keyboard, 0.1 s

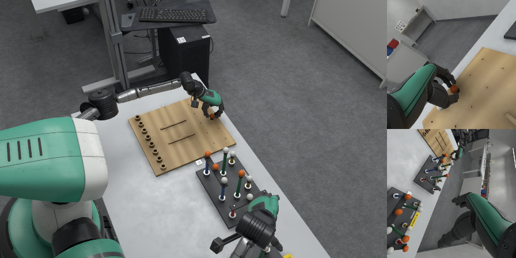R 204 883 396, 54 84 -4, -15 13 98, 96, tips 15 -12 123, 21 106 124, 4 106 125, -13 107 122, -28 104 102. L 86 1183 1036, 0 100 0, -99 0 -11, 22, tips 15 -28 124, 23 -65 125, 6 -64 125, -10 -40 66, -21 -39 59. Base. Camera 1211, 0 78 63, 100 -1 0

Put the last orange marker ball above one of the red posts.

L> x8 index 0 1 0 middle 0 1 0
